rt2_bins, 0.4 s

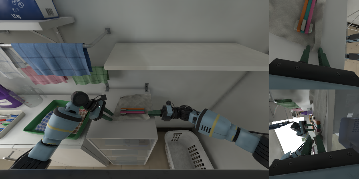R 459 -96 909, 5 99 -10, 14 -11 -98, 16. L 443 148 898, 0 -58 -81, -100 0 0, 26. Base. Head 0 43. Camera 152 0 1398, 73 0 -68, 0 -100 0

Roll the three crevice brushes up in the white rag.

0 128 128 128 128 128 128 217 128 128 126 128 128 128 194 128 128 128 128 128
